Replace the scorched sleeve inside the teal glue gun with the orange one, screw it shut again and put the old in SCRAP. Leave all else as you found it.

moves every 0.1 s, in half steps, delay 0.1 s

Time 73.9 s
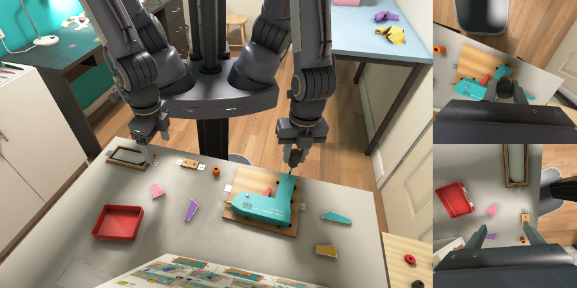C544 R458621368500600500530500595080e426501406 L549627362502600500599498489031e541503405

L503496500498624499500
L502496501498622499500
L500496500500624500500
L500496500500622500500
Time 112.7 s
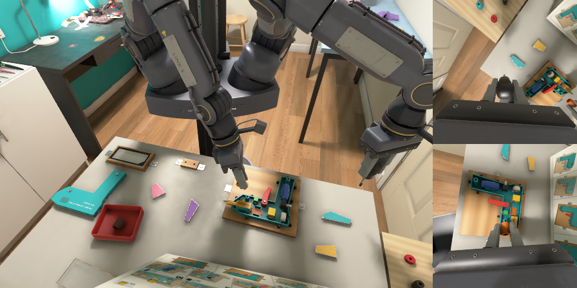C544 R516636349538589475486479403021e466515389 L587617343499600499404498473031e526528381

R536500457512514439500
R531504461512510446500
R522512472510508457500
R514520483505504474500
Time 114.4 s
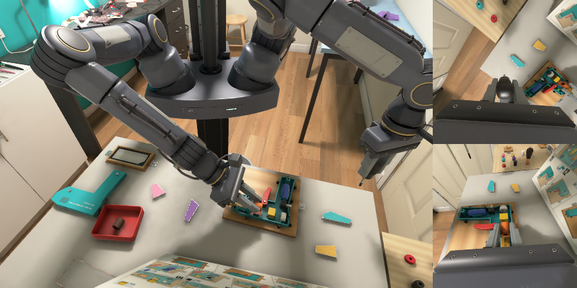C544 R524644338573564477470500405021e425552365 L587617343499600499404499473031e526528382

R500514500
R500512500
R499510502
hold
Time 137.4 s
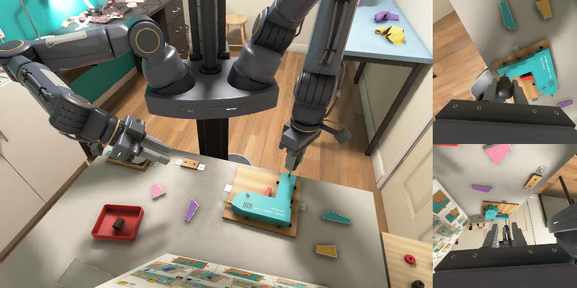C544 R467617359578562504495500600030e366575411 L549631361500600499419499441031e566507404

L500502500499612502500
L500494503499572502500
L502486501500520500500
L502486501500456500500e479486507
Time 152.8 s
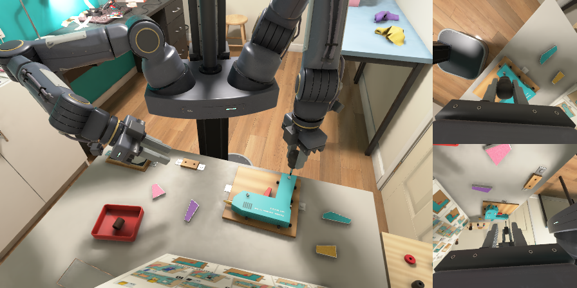C544 R467617358578562504495500600030e366575411 L550628362500600498544498410031e556503405

L499496504502376501500
L499496502500376500500e442500496
L499496502500376500500
L499496502500376500500
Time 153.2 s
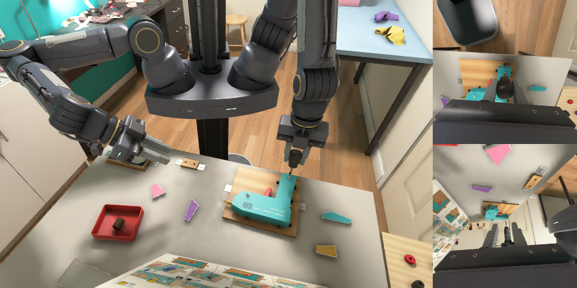C544 R467617359578562504495500600030e366575411 L550628362501600499598499478031e545503404

L500496503500376500500
L500498503500374500500e435512492
L500498500500376500500
L500496500500376500500
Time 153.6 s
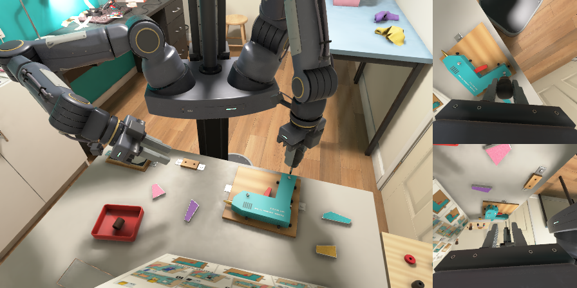C544 R467617359578562504495500600030e366575411 L549627362502600500578498563031e533504404

L500496500500376500500
L500496500500378500500
L500498500500376500500
L503498500500376500500e441532492
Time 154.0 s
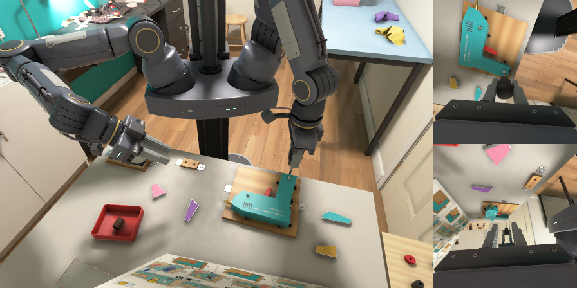C544 R467617359578562504495500600030e366575411 L549627362501600502511498599031e520508402

L503496500498376499500
L503496500498376499500
L503496502500376500500
L503498502500386500500
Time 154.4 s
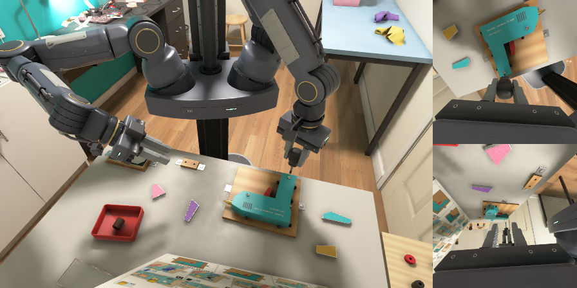C544 R467617359578562504495500600030e366575411 L549626361500600502421499561031e509515401

L502498501500426500500
L502500501500470500500
hold
hold
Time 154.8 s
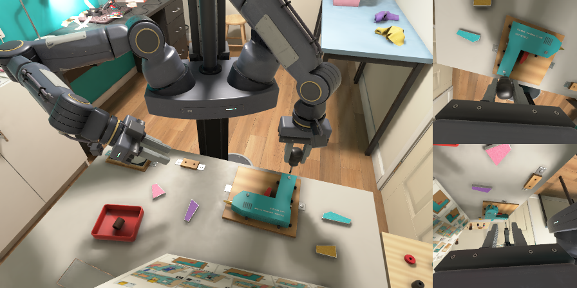C544 R467617359578562504495500600030e366575411 L549626361499600501401499511031e503519401

L503508502
L503518502502500501500
L503522502
L502516501500500500500
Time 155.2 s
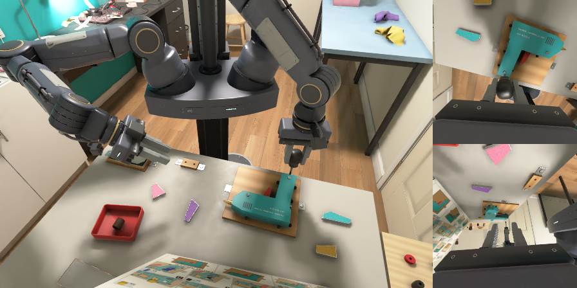C544 R467617359578562504495500600030e366575411 L549628361499600502401498511031e504520399

L500512503
L500510503500508500500
L502506501500550500500e511496496
L500504503500596500500
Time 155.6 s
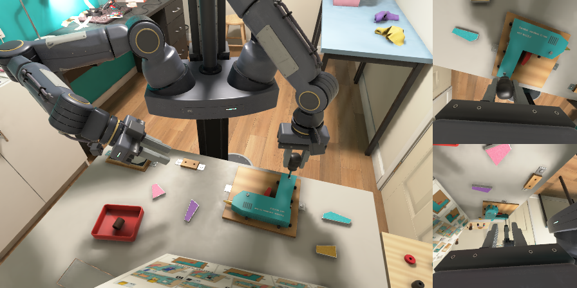C544 R467617359578562504495500600030e366575411 L549631361499600502401498513031e504521397

L500504503500620500500
L502504504499626502500
L502504504499626502500
L502504504499626502500e552472505
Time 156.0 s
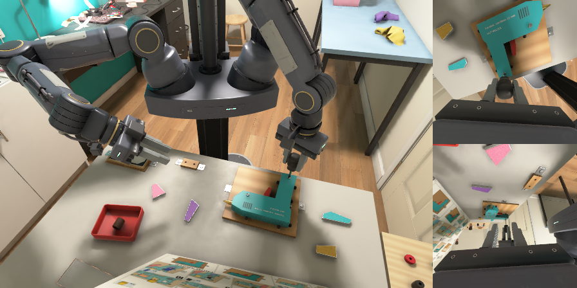C544 R467617359578562504495500600030e366575411 L549631361501600503428499570031e511516398

L502504504500626500500
L502504504500628500500
L502504504499628502500
L502504504499628502500
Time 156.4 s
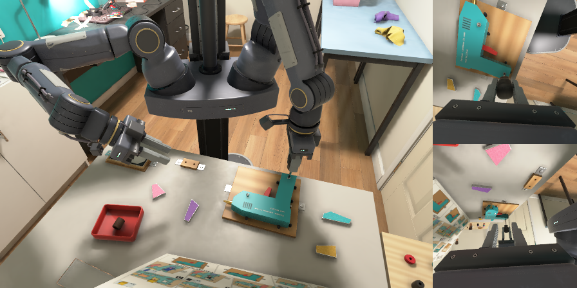C544 R467617359578562504495500600030e366575411 L549631362503600501521499598031e522510400

L503504502500626500500
L503504502500628500500
L503504502502624501500
L505504504500624500500
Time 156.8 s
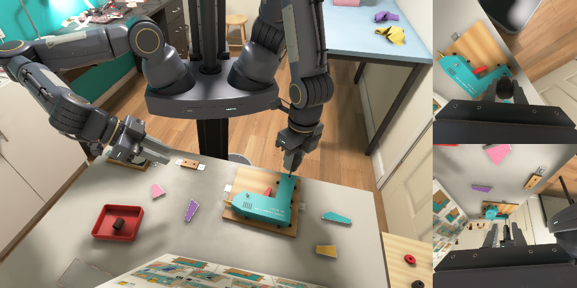C544 R467617359578562504495500600030e366575411 L549631362502600499590498543031e535506401

L503504502500626500500
L504504501500628500500e557502499
L504504501500628500500
L504504501500626500500
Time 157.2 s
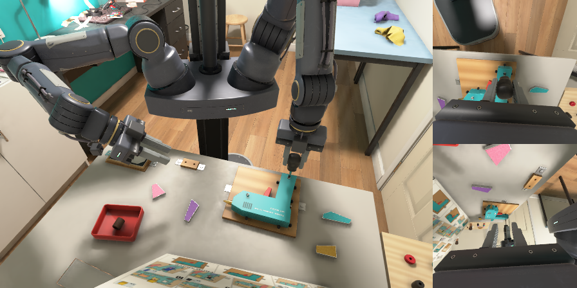C544 R467617359578562504495500600030e366575411 L549631362501600498590499457031e548505402

L504504501500626500500
L504504501500626500500
L503504500497624500500
L503502500497626500500e542514498
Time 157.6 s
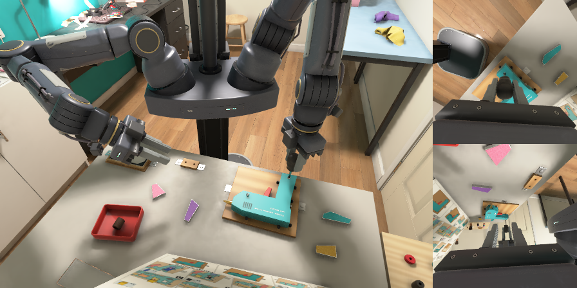C544 R467617359578562504495500600030e366575411 L550631362498600499534499406031e560506403

L503502500498626499500
L501502498498628499500
L500502500498624499500
L500502500499626502500
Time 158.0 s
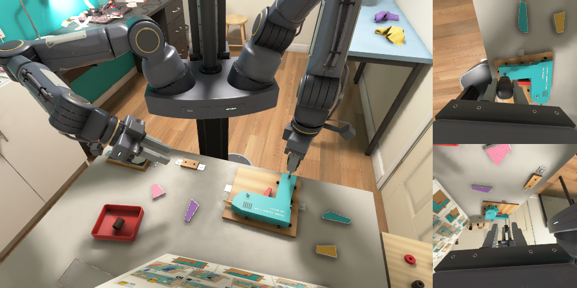C544 R467617359578562504495500600030e366575411 L550631361498600500438499422031e568508403

L500502500499624502500
L500502500499616502500
L500494500497574500500
L502486501499524502500
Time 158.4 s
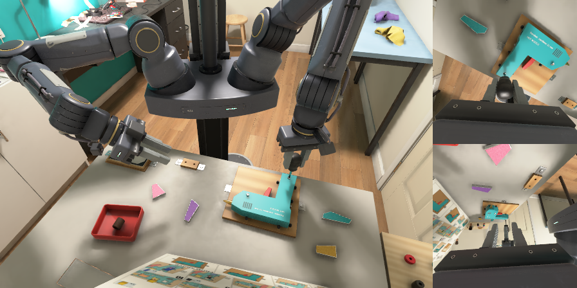C544 R467617359578562504495500600030e366575411 L549631361499600502400499497031e576512403

L502482501500464500500
L503486502500418500500e474482507
L502490501500396500500
L502490501500392500500
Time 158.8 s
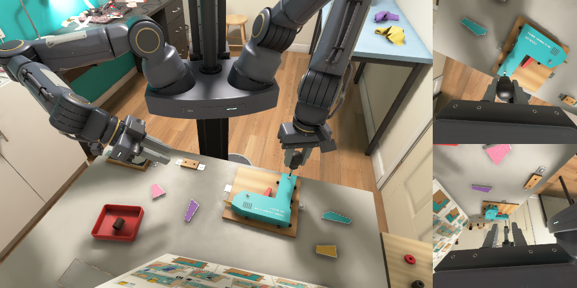C544 R467617359578562504495500600030e366575411 L550629361498600502402498481031e575510404

L503490502501392498500
L502492504501392498500
L502492504500392500500
L500490503500398500500
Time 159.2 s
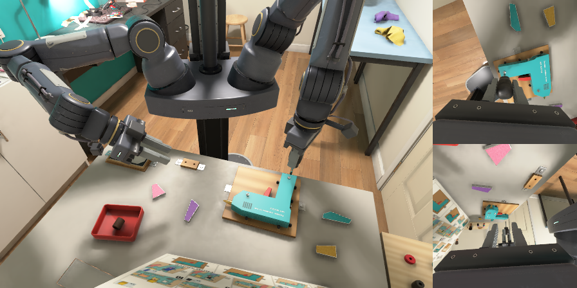C544 R467617359578562504495500600030e366575411 L550627361498600500444499417031e569507406

L500492503500436500500
L500498503500476500500
hold
hold
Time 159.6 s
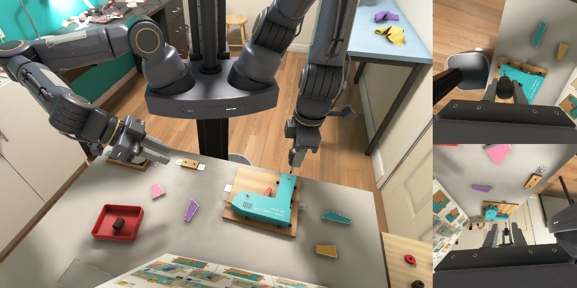C544 R467617359578562504495500600030e366575411 L550626361498600499489499401031e565505407

L503508502
L503518502
L503522502
L500518503
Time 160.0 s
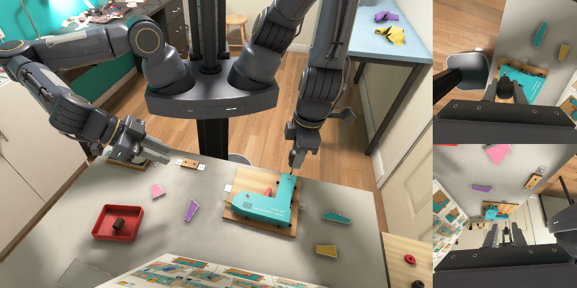C544 R467617359578562504495500600030e366575411 L550628361498600499489499401031e565505405

L500512503
L500510503500506500500
L502506501500534500500
L502504501500564500500
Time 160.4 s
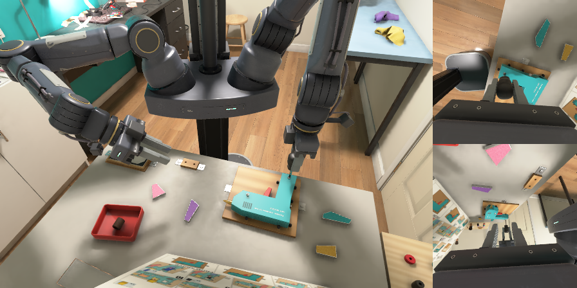C544 R467616359578562504495500600030e366575411 L550631362497600499488498401031e565507403

L502504501500580500500
L502504501500586500500e519512495
L502504501500588500500
L502504501498580499500
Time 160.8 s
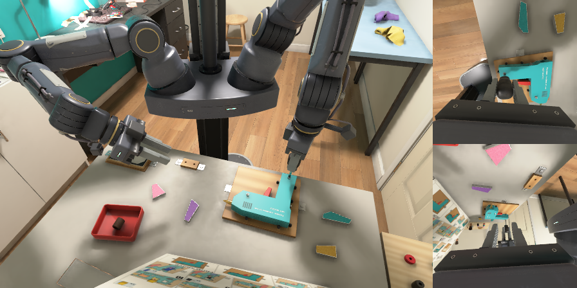C544 R467617359578562504495500600030e366575411 L550631361497600501441499419031e570509403

L502504501498550499500
hold
L503504502500504500500
hold
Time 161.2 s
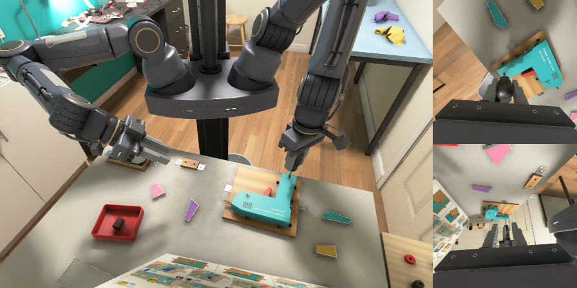C544 R467617359578562504495500600030e366575411 L550631361498600501415499447031e572510403

hold
L503504502500492500500
L503502502500486500500
L502498501501488498500
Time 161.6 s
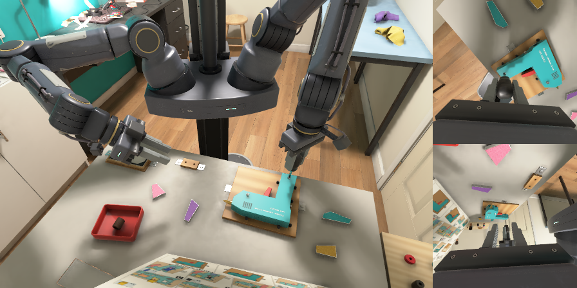C544 R467617359578562504495500600030e366575411 L550631361497600501416498446031e573510403

L502492501
L502484501
L502480504497492500500
L502484504500452500500
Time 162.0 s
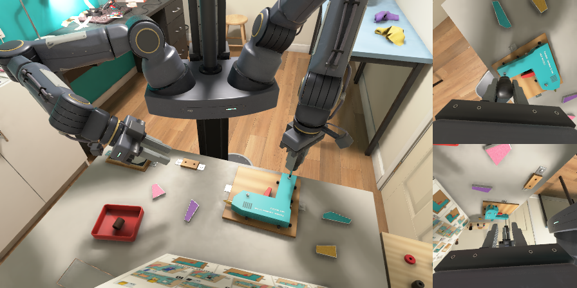C544 R467617358578562504495500600030e366575411 L550630361498600502419499441031e572509404

L500492503500406500500
L500496503500380500500
L500496503500378500500
L502496504500378500500
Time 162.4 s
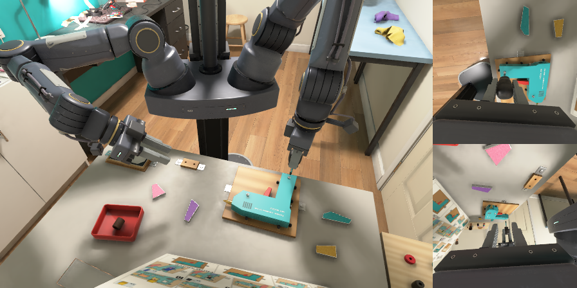C544 R467617358578562504495500600030e366575411 L550628361497600500463499407031e568506406

L500496503500378500500
L499496504500376500500e448488498
L500496503500378500500
L500496503500376500500
